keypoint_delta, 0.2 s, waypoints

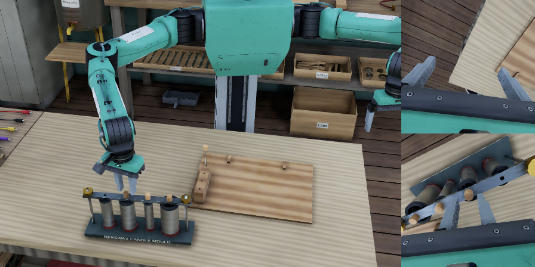R -222 970 1063, 1 100 2, -92 0 38, 32. L 566 875 1234, 0 100 0, -100 0 -8, 110. Camera 1923, 0 59 81, 100 1 0

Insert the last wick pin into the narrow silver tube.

R531489531 L500500500
